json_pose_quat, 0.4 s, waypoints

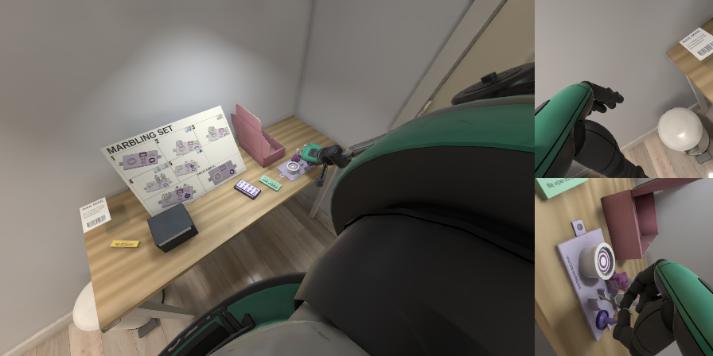R 388 -564 75, 19 -54 -82, 95 31 1, 0, tips 17 38 105, 19 52 107, 7 44 67, -10 42 59, -21 40 54. L 429 447 302, 0 0 -100, -100 0 0, 96, tips 15 12 123, 21 -106 124, 4 -106 125, -13 -107 122, -28 -104 102. Base. Head -39 49. Camera 79 -49 639, 48 -42 -77, -63 -78 3
{"right": {"position": [0.388, -0.564, 0.075], "rotation": [0.247, 0.560, 0.772, -0.170], "gripper": 0.000, "thumb": [0.017, 0.038, 0.105], "index": [0.019, 0.052, 0.107], "middle": [0.007, 0.044, 0.067], "ring": [-0.010, 0.042, 0.059], "little": [-0.021, 0.040, 0.054]}, "left": {"position": [0.429, 0.447, 0.302], "rotation": [0.001, 0.707, -0.707, 0.000], "gripper": 0.096, "thumb": [0.015, 0.012, 0.123], "index": [0.021, -0.106, 0.124], "middle": [0.004, -0.106, 0.125], "ring": [-0.013, -0.107, 0.122], "little": [-0.028, -0.104, 0.102]}, "base": [0.000, 0.000, 0.000], "head": [-0.679, 0.848]}

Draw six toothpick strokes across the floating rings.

{"right": {"position": [0.394, -0.563, 0.079], "rotation": [0.321, 0.434, 0.826, -0.162], "thumb": [0.017, 0.040, 0.105], "index": [0.019, 0.050, 0.106]}, "left": {"position": [0.428, 0.447, 0.303], "rotation": [0.000, 0.707, -0.707, 0.000]}, "base": [0.000, 0.000, -0.001], "head": [-0.667, 0.844]}
